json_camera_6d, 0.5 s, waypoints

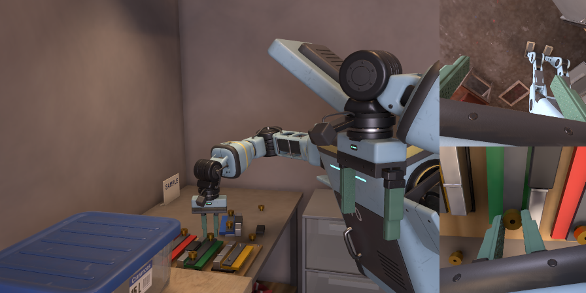R -30 281 1449, 3 98 18, -100 2 5, 23. L 220 104 661, 4 99 17, -21 -16 96, 110. Base. Camera 589, -3 -98 -17
{"right": {"position": [-0.030, 0.281, 1.449], "rotation": [-0.044, 0.177, -0.983, -0.999, 0.023, 0.049], "gripper": 0.023}, "left": {"position": [0.220, 0.104, 0.661], "rotation": [-0.977, 0.072, -0.203, -0.212, -0.156, 0.965], "gripper": 0.110}, "base": [0.000, 0.000, 0.000]}

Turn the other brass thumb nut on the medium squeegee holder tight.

{"right": {"position": [-0.031, 0.281, 1.448], "rotation": [-0.922, 0.100, -0.374, -0.385, -0.147, 0.911], "gripper": 0.017}, "left": {"position": [0.220, 0.105, 0.661], "rotation": [-0.977, 0.067, -0.204, -0.212, -0.165, 0.963], "gripper": 0.110}, "base": [0.000, 0.000, 0.000]}
